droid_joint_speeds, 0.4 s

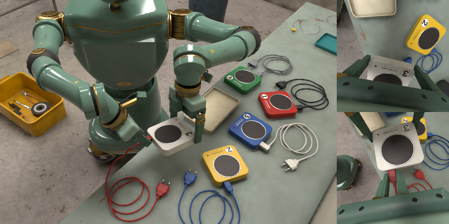R joints 126 -2 -83 40 -92 101 -105, 680 78 106, -8 53 -85, 88 43 18, 18. L joints 134 37 -88 90 136 -119 30, 647 197 110, 20 -1 -98, 87 46 18, 109. Torso joints 77. Camera 1213 80 798, -67 8 -74, 9 100 3

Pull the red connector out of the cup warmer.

[0.00, 0.08, -0.04, -0.08, 0.01, 0.09, -0.19, 1.00, 0.00, 0.00, 0.00, 0.00, 0.00, 0.00, 0.00, 0.09, 0.000]
